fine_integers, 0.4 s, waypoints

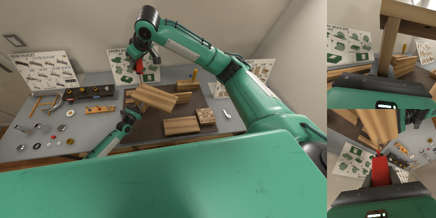R 606 53 430, 35 36 -86, -72 70 0, 42. L 576 73 154, 81 -57 11, -57 -82 -4, 18. Base. Head -9 58. Camera 120 -10 763, 52 -8 -85, -15 -99 0
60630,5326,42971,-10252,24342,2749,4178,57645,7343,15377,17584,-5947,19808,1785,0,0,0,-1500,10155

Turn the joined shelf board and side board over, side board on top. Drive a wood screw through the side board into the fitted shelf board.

60969,5439,41310,-10115,24414,2713,3193,57614,7293,15373,17612,-5868,19750,19,-1,-2,-5,-1492,10152
